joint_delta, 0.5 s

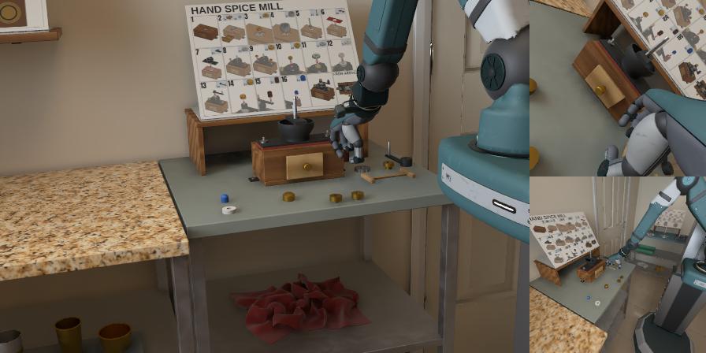R joints 86 36 119 -12 -7, 106 -530 900, -7 -2 -100, 16 -99 1, 20, tips 17 22 107, 17 72 107, 6 43 74. Torso joints 672. Base. Camera 605 750 1273, -23 -93 -28, -97 25 -5

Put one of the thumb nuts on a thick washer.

R492491613406556501t500500499i500500500m500500499 B500500500
